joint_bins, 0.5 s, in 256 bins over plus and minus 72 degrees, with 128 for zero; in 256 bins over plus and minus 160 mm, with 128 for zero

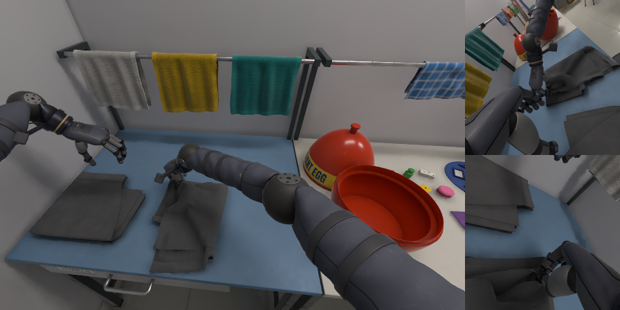R joints 72 -18 -93 32 75 -40 6, 621 208 830, 0 0 -100, 67 75 0, 0, tips 14 48 120, 19 58 126, 4 58 126, -12 50 121, -28 52 109. L joints 73 53 -61 54 112 -90 -81, 588 396 983, 1 -4 -100, -16 99 -4, 69, tips 15 -5 124, 21 -89 125, 4 -89 125, -13 -89 121, -27 -91 109. Torso joints 699. Base. Head 0 42. Camera 134 0 1417, 74 0 -67, 0 -100 0

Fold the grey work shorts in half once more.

127 126 129 123 130 128 123 0 128 128 128 128 128 128 128 128 128 128 128 128 128 128 128 128 128 128 128 128 128 128 183 128 128 128 128 128 128 128 128 128 128 128 128 128 128 128 128 128 128 128 128 128
